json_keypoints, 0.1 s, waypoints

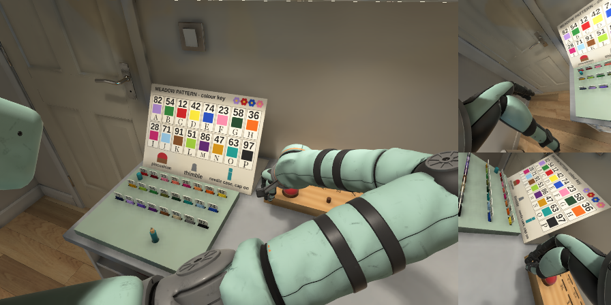R 442 -417 92, 0 1 -100, 100 8 0, 0, tips 13 36 104, 20 43 105, 5 43 105. L 447 123 344, 0 1 -100, -98 -19 0, 81, tips 13 10 103, 18 -89 104, 3 -90 105. Base. Camera -72 -242 639, 80 -12 -59, -18 -98 -5
{"right": {"points": [442.0, -417.9, 212.1, 431.7, -417.8, 92.1, 451.7, -416.2, 92.1], "thumb": [12.6, 36.1, 103.5], "index": [19.9, 43.1, 105.4], "middle": [5.1, 43.1, 104.7]}, "left": {"points": [446.5, 122.2, 464.4, 397.1, 113.5, 344.3, 495.9, 132.2, 344.4], "thumb": [12.7, 10.3, 103.3], "index": [17.8, -89.0, 104.3], "middle": [3.4, -89.5, 105.3]}, "base": [0.0, 0.0, 0.000]}

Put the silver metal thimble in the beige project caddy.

{"right": {"points": [441.7, -416.8, 211.9, 431.6, -417.2, 91.9, 451.6, -415.5, 91.9], "thumb": [12.8, 38.6, 102.7], "index": [19.9, 41.0, 104.3], "middle": [5.0, 42.3, 104.4]}, "left": {"points": [447.1, 122.7, 464.3, 397.0, 114.2, 344.6, 496.0, 131.7, 344.1]}}
